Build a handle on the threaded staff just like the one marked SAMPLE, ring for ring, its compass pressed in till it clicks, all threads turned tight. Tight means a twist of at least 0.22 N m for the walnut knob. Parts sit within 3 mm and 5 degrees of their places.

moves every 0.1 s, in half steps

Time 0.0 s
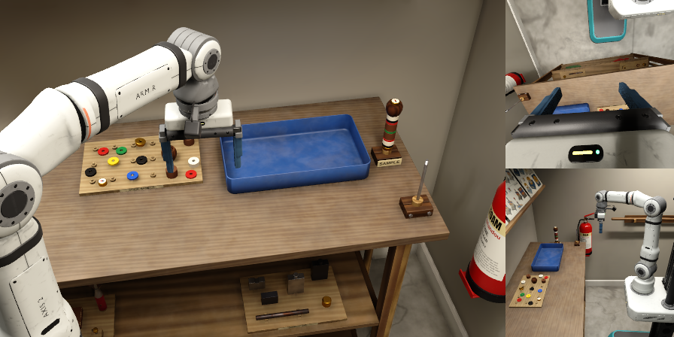C543 R473681444500600500400500493110e419618368

hold
B500500497
B501500490
B502500478
B503500463
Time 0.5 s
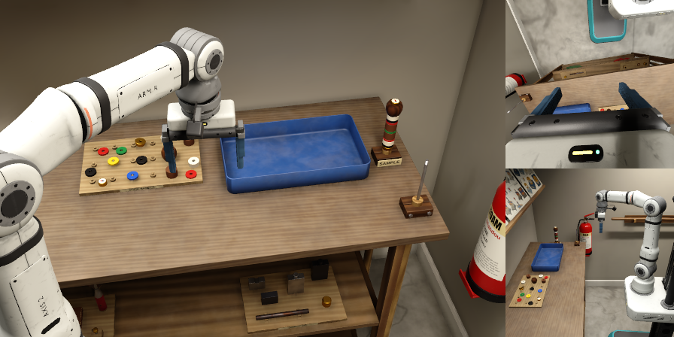C543 R475681443500600500400500495110e420618368

R502500499 B504500449
B506500434
R502500499 B507499421
B507499409
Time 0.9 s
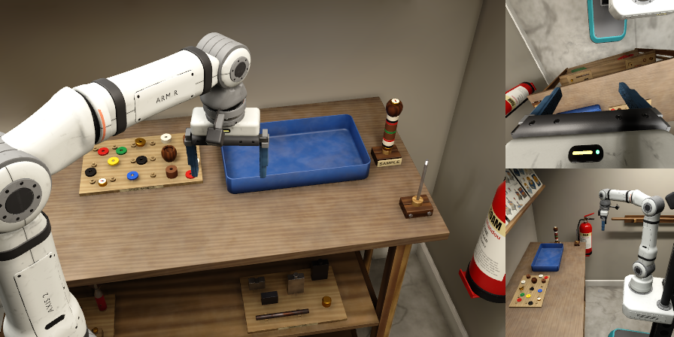C543 R486681438500600500400500507110e422618370

R502500499 B507499399
B509498391
R504502502500502500500 B510497386
B508500383
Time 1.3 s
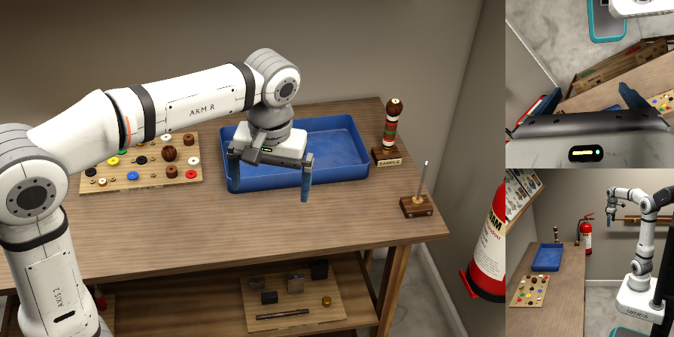C543 R504682425499600500405500530110e426618372

B508498381
B510494384
B508496389
B504500396
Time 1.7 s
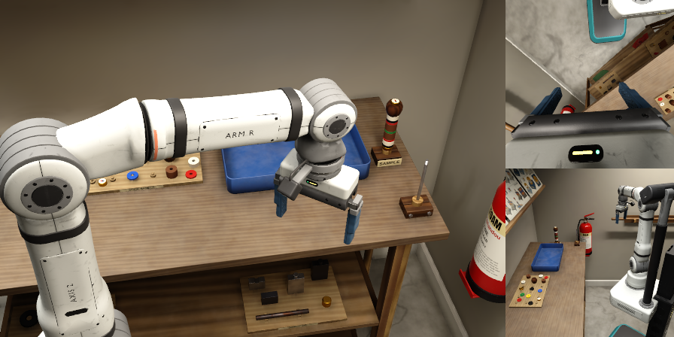C543 R520682404499600500416499554110e431618374

B507495406
B508492422
B505496436
R484494502 B504497441
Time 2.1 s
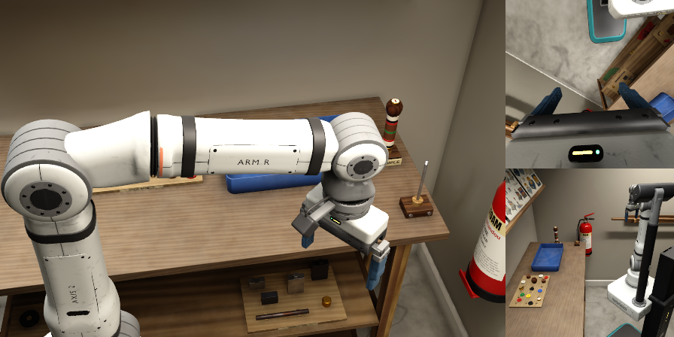C543 R526681386500600500428500569110e434618374

B505494454
R515506500499498502500 B503494466
B501495476
B502495484
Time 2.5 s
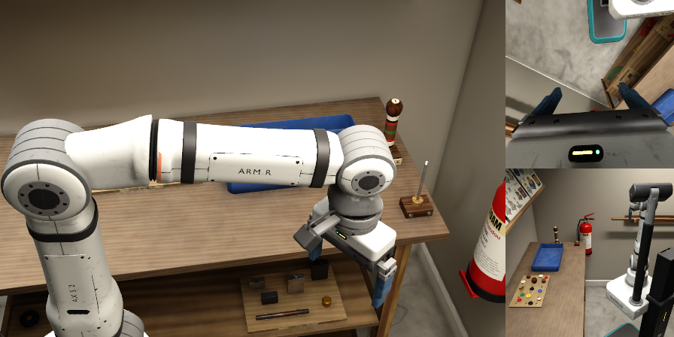C543 R528681380500600500432500573110e436618374

R500500500 B507494484
B515494477
B526494469
B535495465
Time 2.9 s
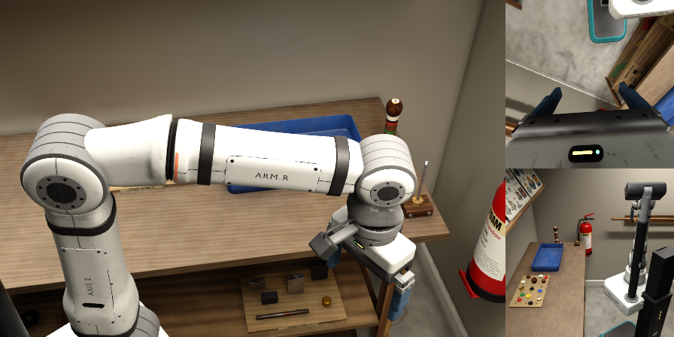C543 R537681375500600500439500579110e443618377

B541496460
B545496450
R498498500 B549496442
B549495439
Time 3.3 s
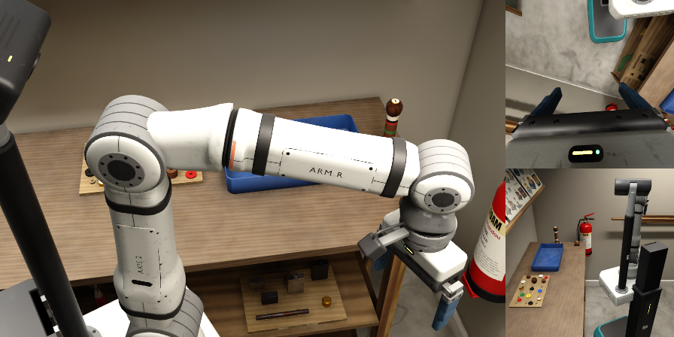C543 R554681371500600500450500587110e460618386

B545497440
R494498500 B539496445
B533494462
B523493475
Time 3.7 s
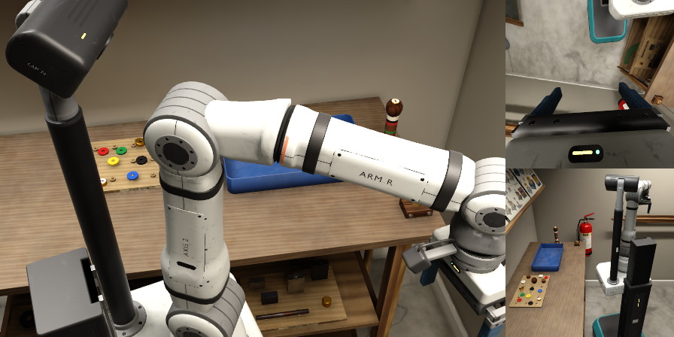C543 R566681363499600500464500593110e476618392

R498500500 B513493489
R492496503
hold
hold
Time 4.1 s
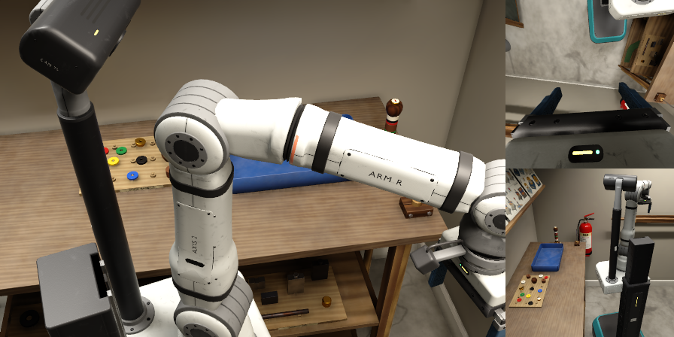C543 R567681363500600500465500594110e479618394

hold
R492504511500496500460 B500500500
R482510525500492500460
R466516546498486502460
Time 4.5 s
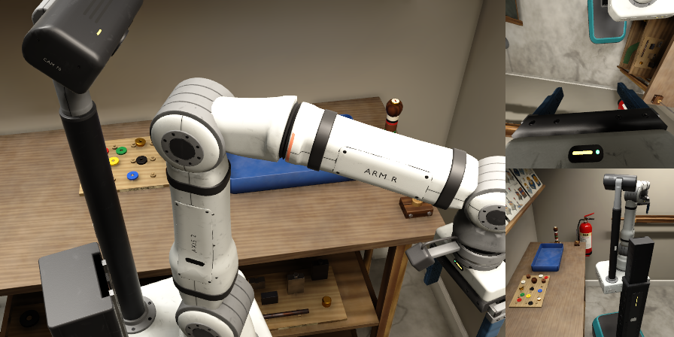C543 R566683367500600500462500592100e478618395

R452520560498480502460
R442526574499474504460
R440532582499470504460
R436532587499466504465
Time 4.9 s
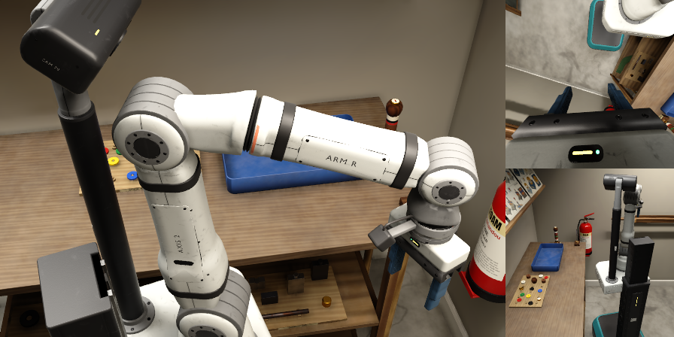C543 R553689382497600497445501583064e465618396

R434532587499464504500
R436530585499464504500
R438532584497462505500
R440530582497462505500
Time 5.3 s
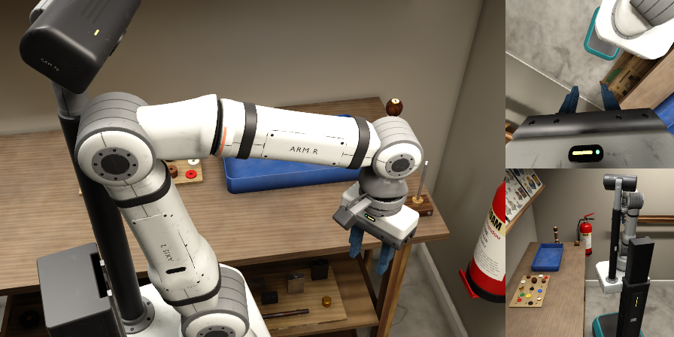C543 R540695400496600493424501565042e452621392

R441528580499462504500
R443528579499462504500
R445528577497462505500
R447528575496462503500
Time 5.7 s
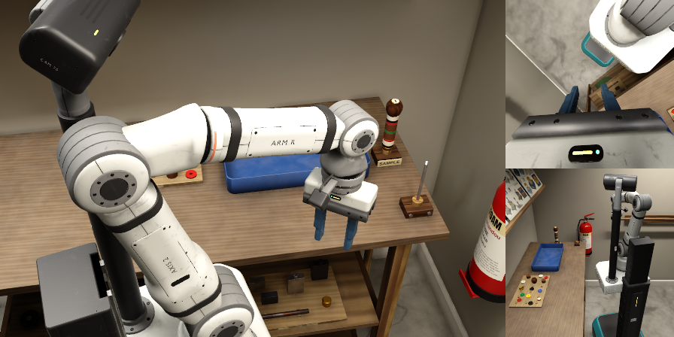C543 R528701416496599489410501543042e450622382

R449526575496462503500
R449526575496462503500
R450526572497462505500
R450526572496462503500
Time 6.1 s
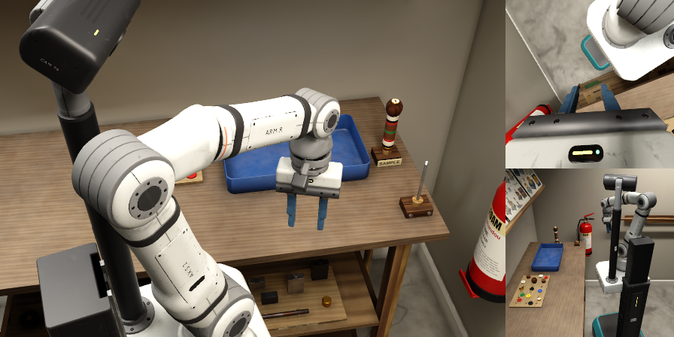C543 R518706431498599484401501516042e457622374

R450524572496462503500
R450524570496462503500
R452524570498460502500
R452526570496460501500
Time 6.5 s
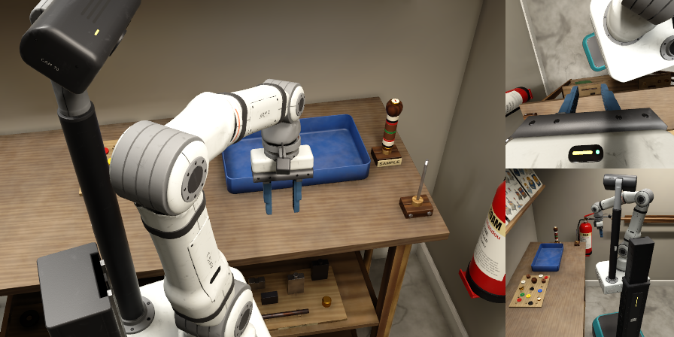C543 R509711443502598481400500492042e468620377

R452524570496462501500
R452524572496462501500
R452524570496462501500
R452524568496462499500
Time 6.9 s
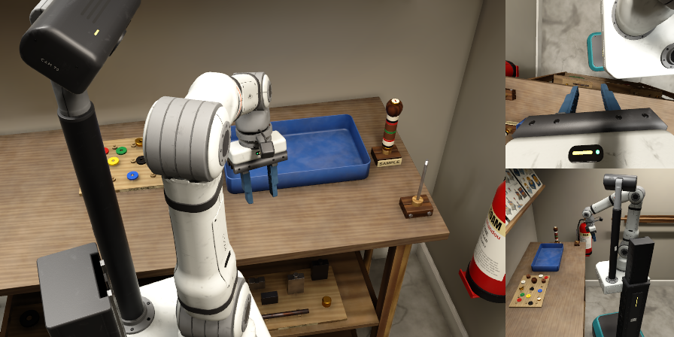C543 R497717459509597479408500462042e476618388

R454524570498462498500
R454524570498462498500
R452524570496462499500
R452524570496462499500
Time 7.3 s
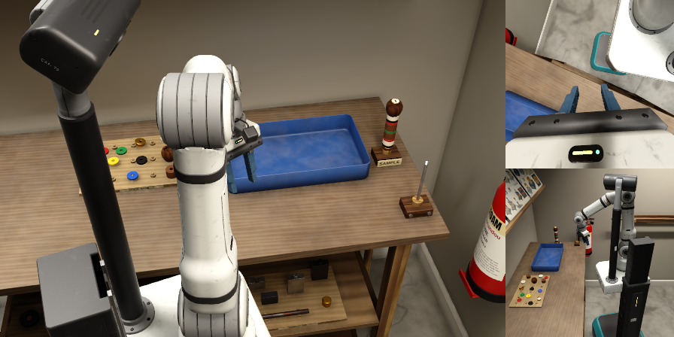C543 R488722473517596479422500438042e477618403

R452524570498462498500
R452524568497462496500
R452524568497462496500
R452524568497462496500
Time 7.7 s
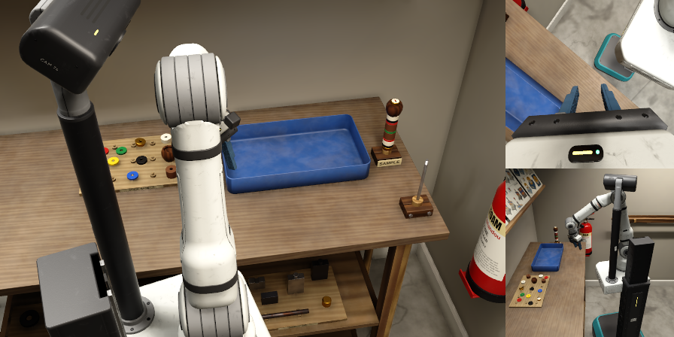C543 R478727488524595482442500419042e474620418

R452524568499462496500
R452524568499462496500
R450524570499462496500
R450526570499462496500
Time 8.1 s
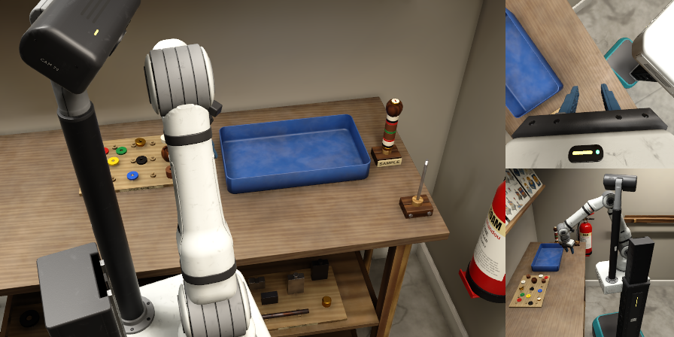C543 R468732502532594489466500406042e468625431

R450526570499462496500
R450524570499462496500
R448524571499462496500
R446526573501462494500
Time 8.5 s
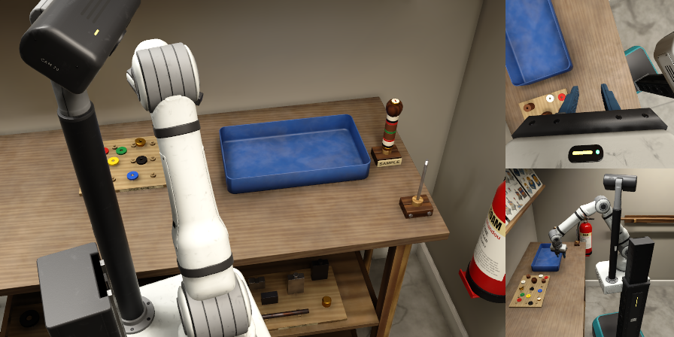C543 R457737517537593497493500400042e461631443

R446526573501462494500
R445526575501462496500
R445526577501462496500
R443528577501462496500
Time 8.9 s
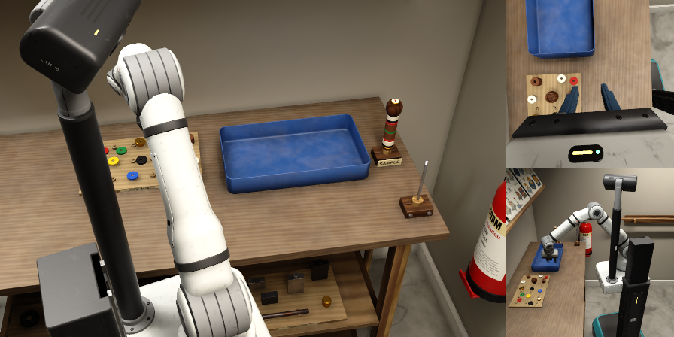C543 R446743533540591508520499402042e453640453

R441530580503462495500
R438530582503460495500
R438528584503460495500
R436530587503462495500
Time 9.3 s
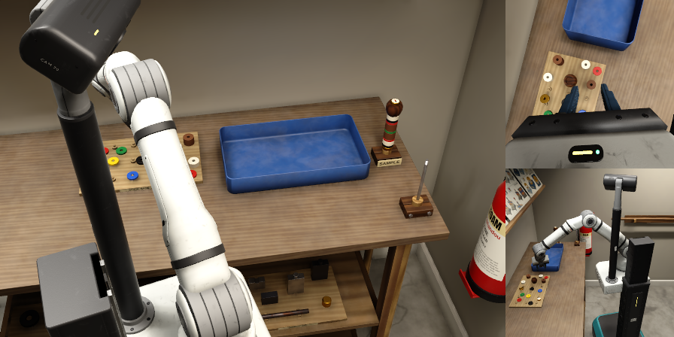C543 R433749550539590520547499412042e446651462

R435532589504464497500
R433532591504464497500
R433532589504466497500
R436534587506468497500
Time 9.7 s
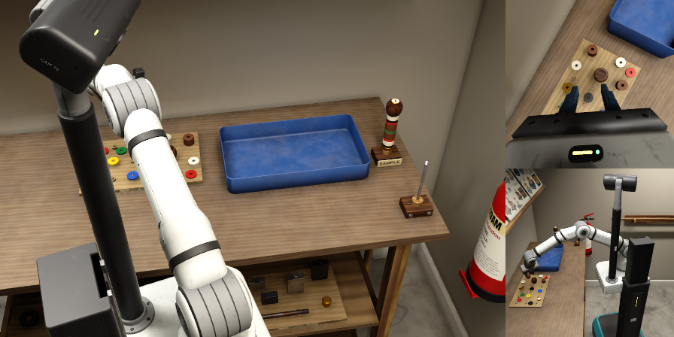C543 R419756568535589530567499426042e438667472

R440536584506470497500
R452548568504478499500
R465558548502484500500
R482554527
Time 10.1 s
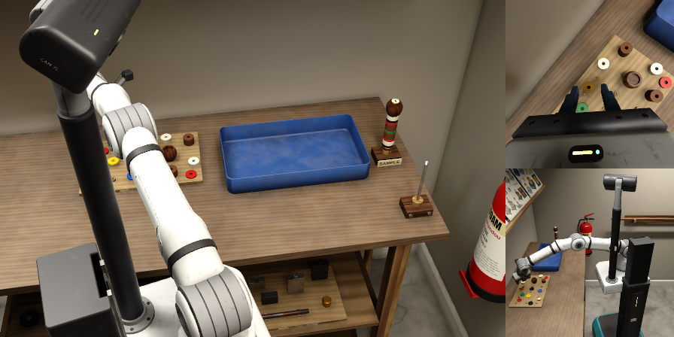C543 R410766581531588537577499437042e433687479

R494540511
R498522502502500502500
R500508500
hold
